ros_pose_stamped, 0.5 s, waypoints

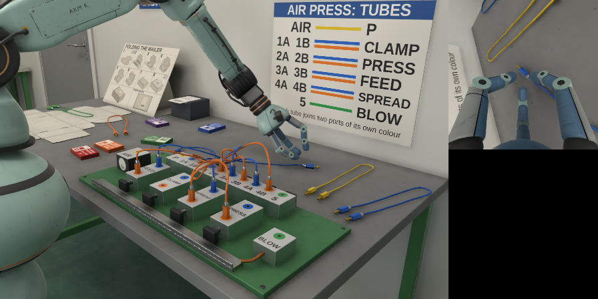R 577 -388 37, 18 -66 -73, -21 70 -68, 25, tips 0 -21 146, 17 10 146, -18 9 146. Base. Camera -382 -778 406, 78 52 -34, 55 -83 0
pose: {position: {x: 0.5770, y: -0.3880, z: 0.0372}, orientation: {x: -0.132, y: 0.921, z: -0.363, w: 0.048}}
gripper: {position: 0.0253}
thumb: {thumb_x: 0.0000, thumb_y: -0.0214, thumb_z: 0.1463}
index: {index_x: 0.0175, index_y: 0.0096, index_z: 0.1463}
middle: {middle_x: -0.0183, middle_y: 0.0095, middle_z: 0.1463}
base: {forward: 0.0000, left: 0.0000, turn_left: 0.000}

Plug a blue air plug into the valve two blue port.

pose: {position: {x: 0.5741, y: -0.3819, z: 0.0531}, orientation: {x: -0.146, y: 0.918, z: -0.365, w: 0.045}}
gripper: {position: 0.0509}
thumb: {thumb_x: 0.0000, thumb_y: -0.0334, thumb_z: 0.1463}
index: {index_x: 0.0294, index_y: 0.0172, index_z: 0.1464}
middle: {middle_x: -0.0292, middle_y: 0.0170, middle_z: 0.1464}
base: {forward: -0.0001, left: -0.0001, turn_left: 0.000}
